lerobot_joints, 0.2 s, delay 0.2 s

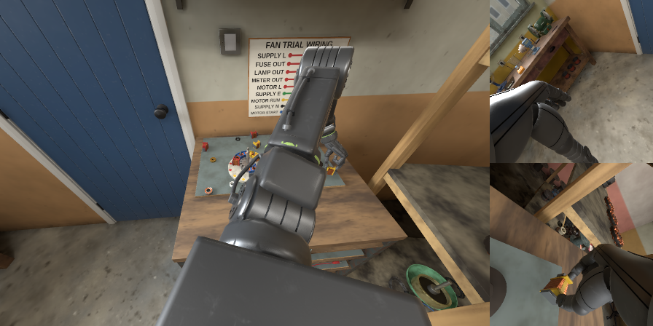R joints 21 119 -118 76 139 -59 107, -141 -649 926, 3 26 -97, -99 15 1, 14, tips 13 21 104, 13 57 105, 5 38 53, -9 35 48, -18 34 44. L joints -30 128 26 121 78 -44 66, 504 262 1067, 0 0 -100, -100 0 0, 81, tips 13 10 103, 18 -89 104, 3 -90 105, -11 -90 102, -24 -88 86. Torso joints 730. Base. Head -75 43. Camera 72 -82 1406, 19 -70 -68, -97 -26 0
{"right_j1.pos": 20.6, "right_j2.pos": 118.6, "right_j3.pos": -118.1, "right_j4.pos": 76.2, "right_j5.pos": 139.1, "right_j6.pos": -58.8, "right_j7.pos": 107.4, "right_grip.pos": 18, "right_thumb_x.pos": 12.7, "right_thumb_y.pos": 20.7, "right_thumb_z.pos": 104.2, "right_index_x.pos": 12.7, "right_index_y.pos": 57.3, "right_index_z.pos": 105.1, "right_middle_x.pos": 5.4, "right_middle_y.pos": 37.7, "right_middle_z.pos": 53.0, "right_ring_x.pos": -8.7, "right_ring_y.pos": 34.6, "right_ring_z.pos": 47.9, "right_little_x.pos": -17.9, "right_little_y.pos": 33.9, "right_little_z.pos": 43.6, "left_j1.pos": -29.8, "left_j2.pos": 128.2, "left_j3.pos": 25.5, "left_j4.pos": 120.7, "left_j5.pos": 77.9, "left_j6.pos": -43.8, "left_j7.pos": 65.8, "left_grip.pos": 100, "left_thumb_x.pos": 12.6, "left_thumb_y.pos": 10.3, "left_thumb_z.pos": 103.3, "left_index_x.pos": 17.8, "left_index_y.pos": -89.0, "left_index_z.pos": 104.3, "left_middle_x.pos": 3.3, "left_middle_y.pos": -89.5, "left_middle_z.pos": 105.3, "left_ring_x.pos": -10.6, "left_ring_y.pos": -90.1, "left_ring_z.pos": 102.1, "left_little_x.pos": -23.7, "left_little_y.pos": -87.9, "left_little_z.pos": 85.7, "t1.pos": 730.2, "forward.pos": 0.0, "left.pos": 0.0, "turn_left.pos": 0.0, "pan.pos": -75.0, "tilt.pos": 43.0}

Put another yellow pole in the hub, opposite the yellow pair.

{"right_j1.pos": 6.0, "right_j2.pos": 131.2, "right_j3.pos": -94.9, "right_j4.pos": 100.1, "right_j5.pos": 123.9, "right_j6.pos": -53.1, "right_j7.pos": 116.5, "right_grip.pos": 0, "right_thumb_x.pos": 13.5, "right_thumb_y.pos": 29.2, "right_thumb_z.pos": 102.4, "right_index_x.pos": 13.8, "right_index_y.pos": 48.7, "right_index_z.pos": 103.2, "right_middle_x.pos": 5.5, "right_middle_y.pos": 37.7, "right_middle_z.pos": 52.9, "right_ring_x.pos": -8.9, "right_ring_y.pos": 34.8, "right_ring_z.pos": 47.7, "right_little_x.pos": -17.9, "right_little_y.pos": 34.9, "right_little_z.pos": 42.6, "left_j1.pos": -29.8, "left_j2.pos": 128.2, "left_j3.pos": 25.5, "left_j4.pos": 120.7, "left_j5.pos": 77.9, "left_j6.pos": -43.7, "left_j7.pos": 65.8, "left_grip.pos": 100, "left_thumb_x.pos": 12.6, "left_thumb_y.pos": 10.3, "left_thumb_z.pos": 103.3, "left_index_x.pos": 17.8, "left_index_y.pos": -89.0, "left_index_z.pos": 104.3, "left_middle_x.pos": 3.3, "left_middle_y.pos": -89.5, "left_middle_z.pos": 105.3, "left_ring_x.pos": -10.6, "left_ring_y.pos": -90.1, "left_ring_z.pos": 102.1, "left_little_x.pos": -23.7, "left_little_y.pos": -87.9, "left_little_z.pos": 85.7, "t1.pos": 730.2, "forward.pos": 0.0, "left.pos": 0.1, "turn_left.pos": 0.0, "pan.pos": -75.0, "tilt.pos": 43.0}
